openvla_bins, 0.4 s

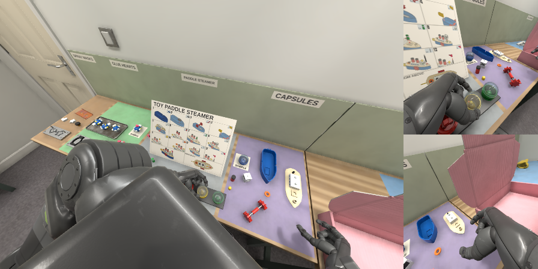R 376 314 472, -16 -15 98, 98 -16 13, 40, tips 15 9 125, 15 84 125, 6 43 75, -10 40 66, -21 39 60. L 0 244 608, 55 79 29, -61 61 -51, 29, tips 15 -16 124, 15 -76 125, 6 -45 63, -11 -42 56, -22 -42 51. Base. Head 45 50. Camera 672, 0 -64 -77

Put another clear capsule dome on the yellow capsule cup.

128 128 128 128 128 128 108 128 128 128 128 128 128 128 128 128 128 128 128 128 128 128 128 128 129 128 128 128 76 128 139 130 127 118 129 128 128 128 128 128 128 128 128 128 128 128 128 128 128
